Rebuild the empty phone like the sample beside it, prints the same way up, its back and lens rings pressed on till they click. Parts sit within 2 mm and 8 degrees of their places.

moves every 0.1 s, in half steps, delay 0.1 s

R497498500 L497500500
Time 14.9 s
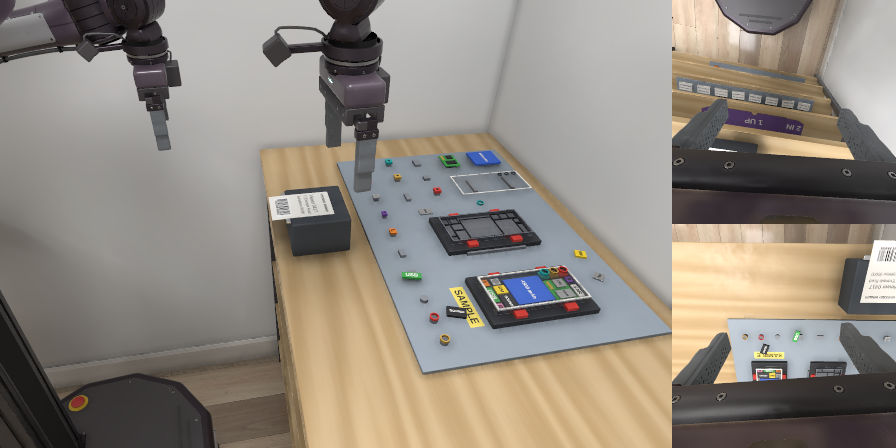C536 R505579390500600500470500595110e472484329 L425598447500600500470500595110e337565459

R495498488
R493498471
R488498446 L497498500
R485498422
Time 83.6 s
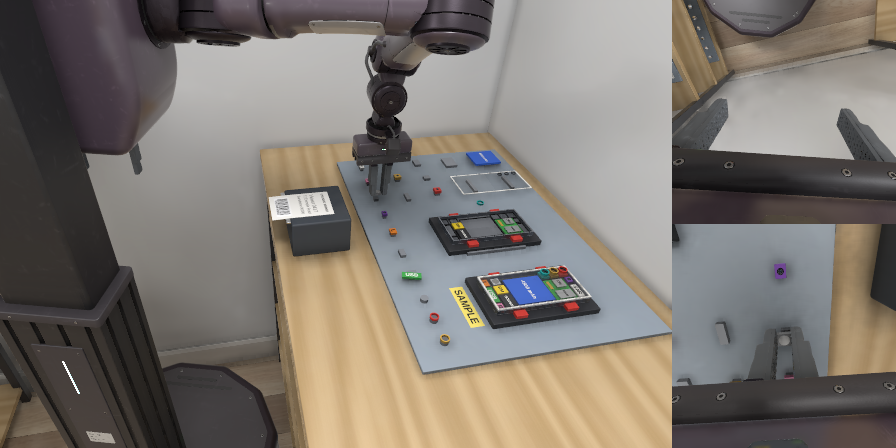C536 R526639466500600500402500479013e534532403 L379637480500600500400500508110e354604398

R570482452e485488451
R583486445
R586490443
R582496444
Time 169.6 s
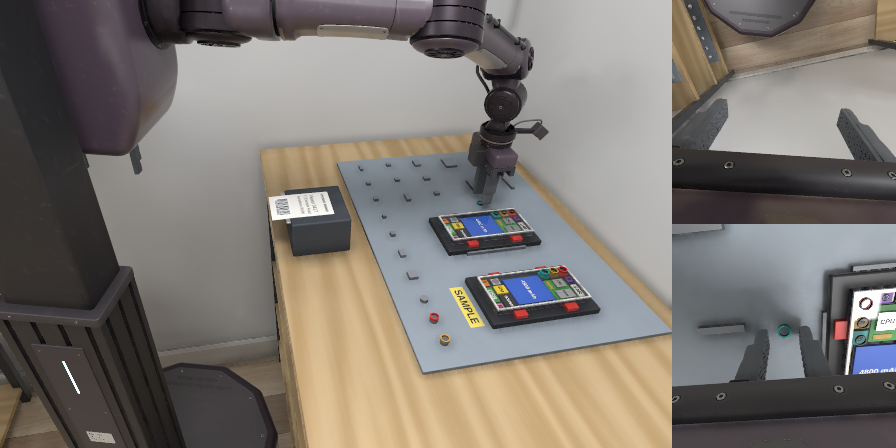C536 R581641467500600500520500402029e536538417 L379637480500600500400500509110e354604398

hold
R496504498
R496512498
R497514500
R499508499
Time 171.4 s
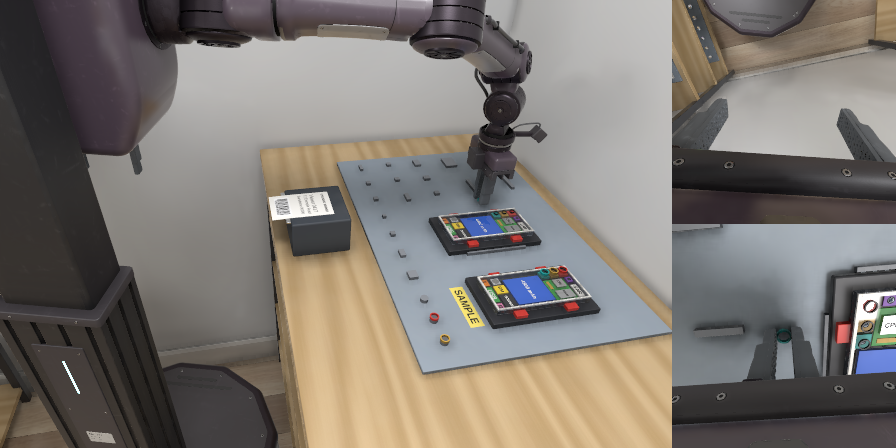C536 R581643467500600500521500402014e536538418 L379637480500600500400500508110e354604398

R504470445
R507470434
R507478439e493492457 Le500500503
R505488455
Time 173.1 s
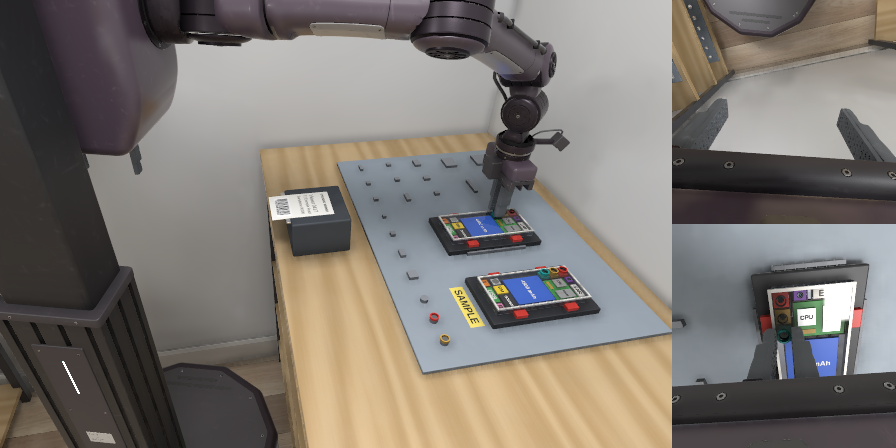C536 R583638449500600500520500402014e535534404 L379637480500600500400500509110e354604398

hold
hold
hold
R500492497
R500488497501500499489
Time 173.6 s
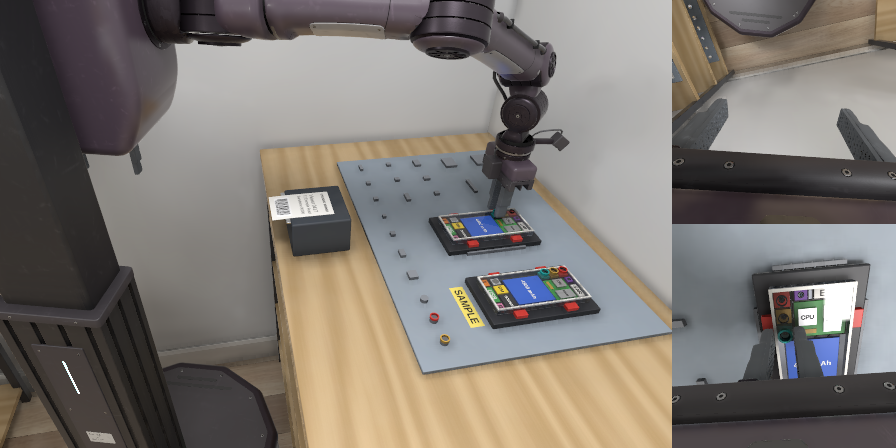C536 R583638449499600500520500402019e535534404 L379637480500600500400500508110e354604398

hold
hold
hold
hold
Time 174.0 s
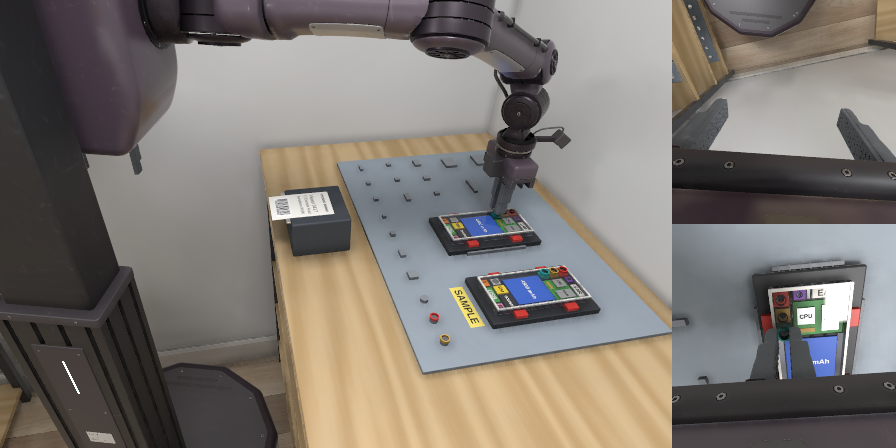C536 R584636449500600500520500402010e534534403 L379637480500600500400500508110e354604398

hold
hold
R497500497
R497504497
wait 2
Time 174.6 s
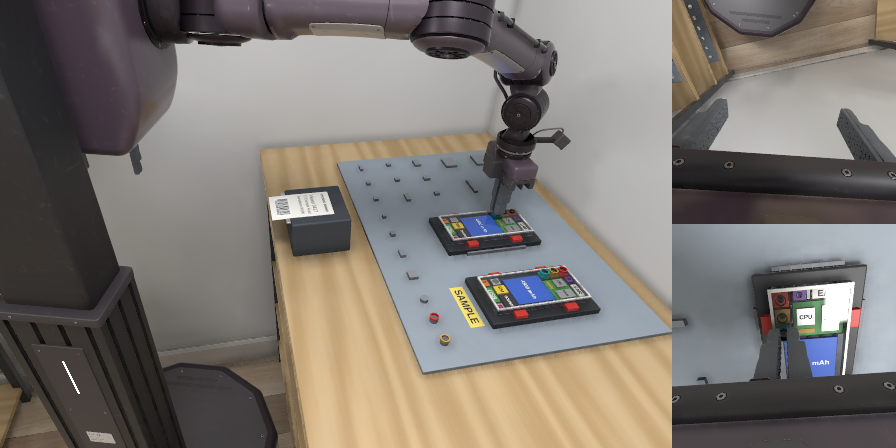C536 R584637449500600500520500402006e535534404 L379637480500600500400500508110e354604398

hold
R497506500
R497512500
R497518500
R499524499
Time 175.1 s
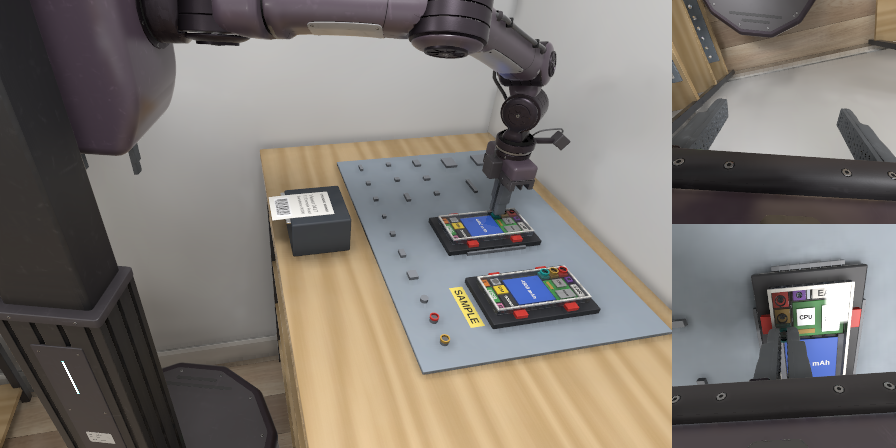C536 R584637449501600501520501402006e535534404 L379637480500600500400500508110e354604398

R497528500499498501500
R497532500
hold
R499530499
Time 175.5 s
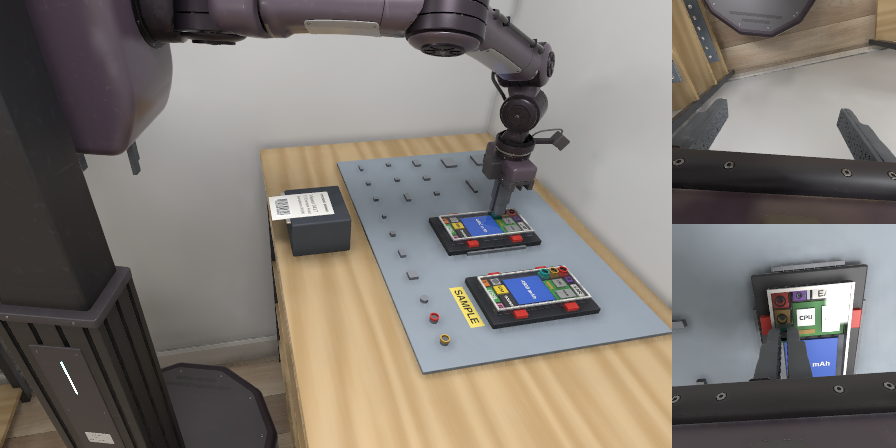C536 R584637449501600501520501402006e535534405 L379637480500600500400500509110e354604398

R499516499
R497504500
R497500500
hold
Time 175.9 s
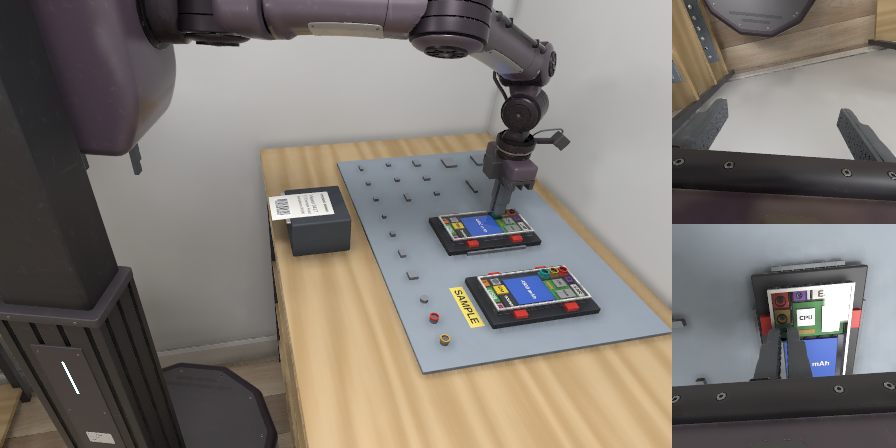C536 R584637449500600500521500402006e535534404 L379637480500600500400500509110e354604398

hold
hold
hold
R497492500
R496484496500500500523
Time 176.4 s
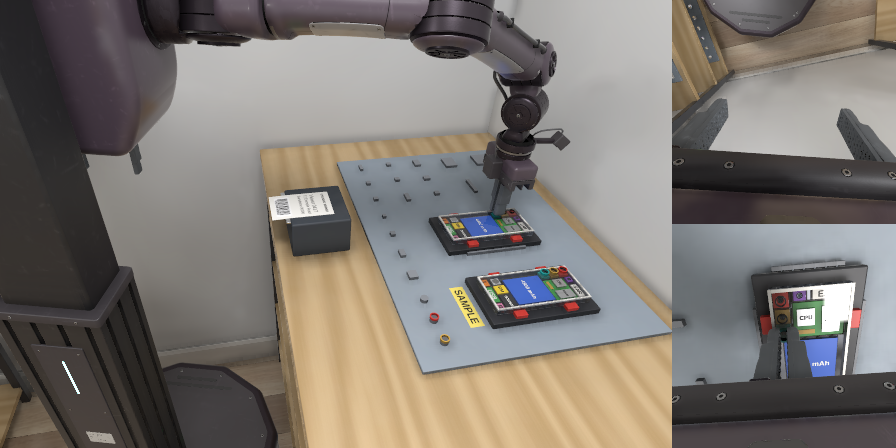C536 R584637449500600500521500402006e535534404 L379637480500600500400500508110e354604398

R490480480
R478480461
R466482436e479484433
R457486415e468482418
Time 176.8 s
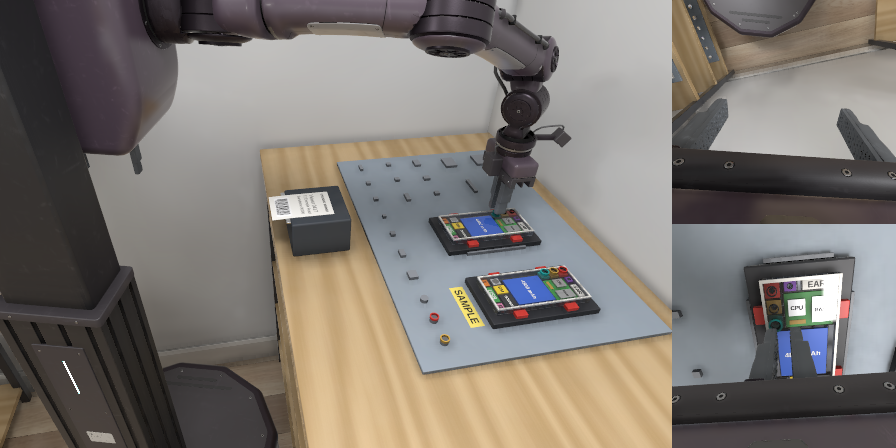C536 R582635447500600500521500402012e533532399 L379637480500600500400500508110e354604398

R450492402e460482415
R448496396e451480414
R445498396e445478420
R445500393e441476427
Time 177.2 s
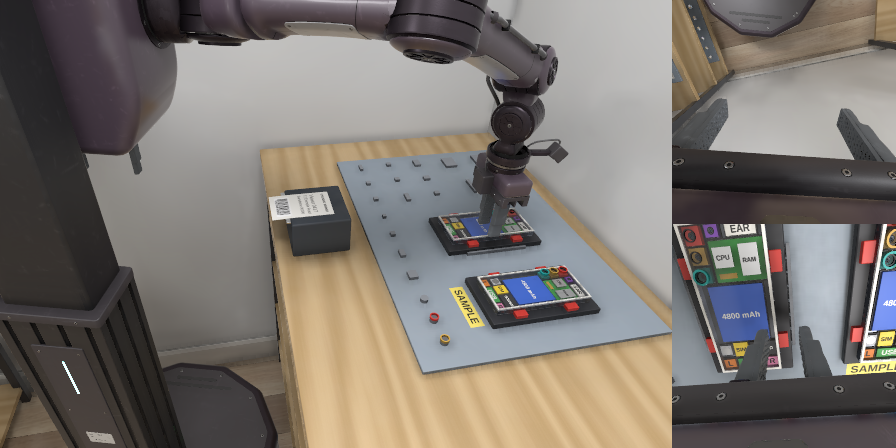C536 R572632425500600500521500402029e524527379 L379637480500600500400500508110e354603398

R445504393e439474437
R446506394e437474444
R446508394e445450464
R446510397e462428491
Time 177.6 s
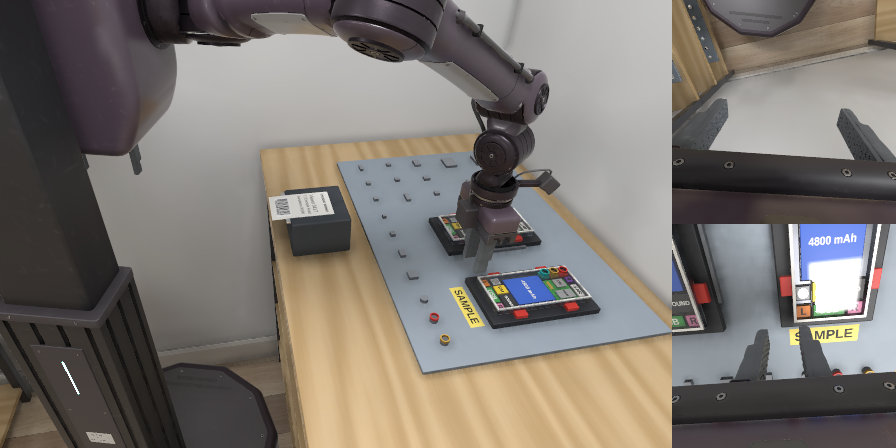C536 R561633404500600500521500402029e510522364 L379637480500600500400500508110e354604398

R450512402e476430506
R454512412e485444514
R462514429e495462515
R472512446e502480511
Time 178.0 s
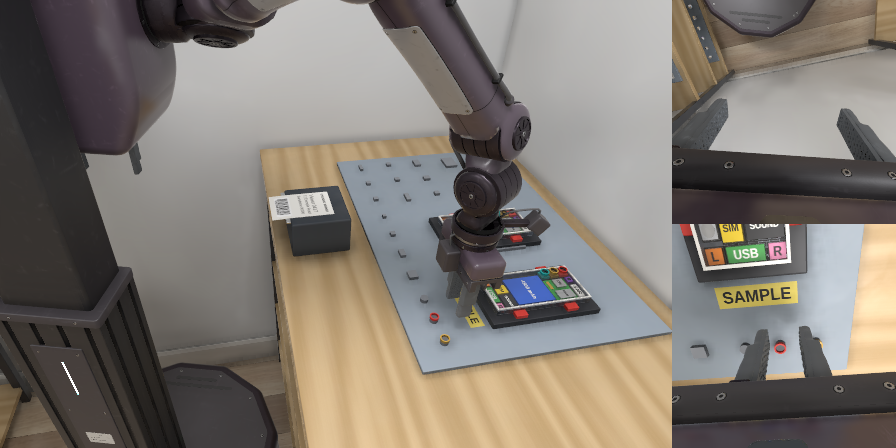C536 R549636380500600500521500402029e504508364 L379637480500600500400500508110e354604398

R483512467e508494509
R491512481e510500507
R495506491e505500506
Re503500503
